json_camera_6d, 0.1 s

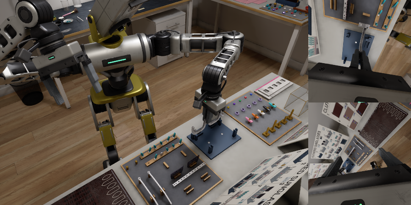R -198 -23 593, 35 87 34, -92 25 30, 110. L 207 65 894, 5 75 66, -57 -52 64, 7. Base. Camera 799, -5 -75 -66
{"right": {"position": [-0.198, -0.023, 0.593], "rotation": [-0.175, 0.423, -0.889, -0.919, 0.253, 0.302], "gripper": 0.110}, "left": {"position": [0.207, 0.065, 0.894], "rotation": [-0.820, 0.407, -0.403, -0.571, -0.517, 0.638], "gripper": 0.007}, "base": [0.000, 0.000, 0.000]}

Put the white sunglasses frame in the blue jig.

{"right": {"position": [-0.198, -0.023, 0.593], "rotation": [-0.176, 0.422, -0.889, -0.920, 0.252, 0.302], "gripper": 0.110}, "left": {"position": [0.218, 0.040, 0.925], "rotation": [-0.820, 0.410, -0.400, -0.570, -0.523, 0.633], "gripper": 0.000}, "base": [0.000, 0.000, 0.000]}
